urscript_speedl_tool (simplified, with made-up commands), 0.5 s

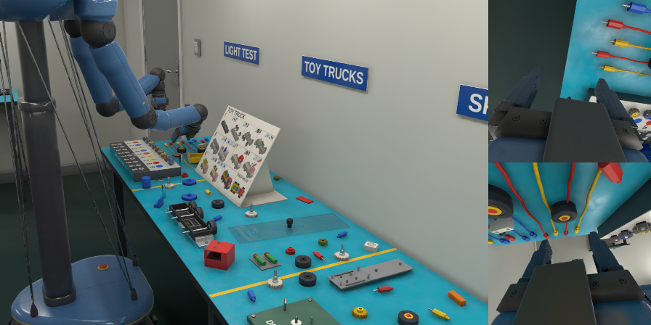R -284 600 2205, -44 67 60, -81 0 -59, 67. L -410 563 2383, 0 100 0, 43 0 -90, 94. Base. Camera 668, 0 31 95, 100 -1 0

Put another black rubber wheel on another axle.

right: speedl(in_tool([0.056, -0.004, 0.050, 0.00, 0.00, 0.00]), a=5)
right: rq_move(101)
left: speedl(in_tool([0.000, 0.000, 0.000, 0.00, 0.00, 0.00]), a=5)
left: rq_move(0)
set_base([0.000, 0.000, 0.000])
